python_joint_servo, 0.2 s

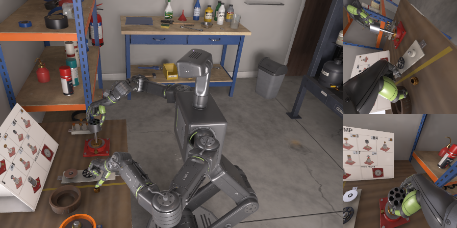R joints 78 49 -61 124 51 -96 105, 499 -169 169, 25 37 -90, 83 -55 0, 36, tips 16 11 125, 15 80 125, 6 45 63, -10 43 56, -22 42 51. L joints 88 55 -94 122 59 -46 -7, 487 128 63, 51 14 -85, -25 97 0, 24, tips 15 -20 124, 15 -74 126, 7 -43 74, -10 -40 66, -21 -39 59. Torso joints 361. Base. Camera 370 1039 992, -18 -82 -54, -98 17 6
right.servo_j([1.358, 0.864, -1.060, 2.166, 0.894, -1.676, 1.838])
right.gripper.move(0.036)
right.move_thumb(0.016, 0.011, 0.125)
right.move_index(0.015, 0.080, 0.125)
right.move_middle(0.006, 0.045, 0.063)
right.move_ring(-0.010, 0.043, 0.056)
right.move_little(-0.022, 0.042, 0.051)
left.servo_j([1.533, 0.958, -1.634, 2.121, 1.031, -0.795, -0.130])
left.gripper.move(0.024)
left.move_thumb(0.015, -0.020, 0.124)
left.move_index(0.015, -0.074, 0.126)
left.move_middle(0.007, -0.043, 0.074)
left.move_ring(-0.010, -0.040, 0.066)
left.move_little(-0.021, -0.039, 0.059)
torso.move(0.361)
base.move(0.000, 0.000, 0.000)

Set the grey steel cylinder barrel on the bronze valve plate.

right.servo_j([1.332, 0.870, -1.068, 2.176, 0.868, -1.659, 1.846])
right.gripper.move(0.020)
right.move_thumb(0.019, 0.042, 0.118)
right.move_index(0.019, 0.049, 0.118)
right.move_ring(-0.010, 0.044, 0.056)
right.move_little(-0.021, 0.042, 0.051)
left.servo_j([1.534, 0.958, -1.634, 2.120, 1.031, -0.794, -0.131])
left.move_index(0.015, -0.074, 0.125)
left.move_middle(0.006, -0.043, 0.074)
left.move_little(-0.021, -0.039, 0.060)
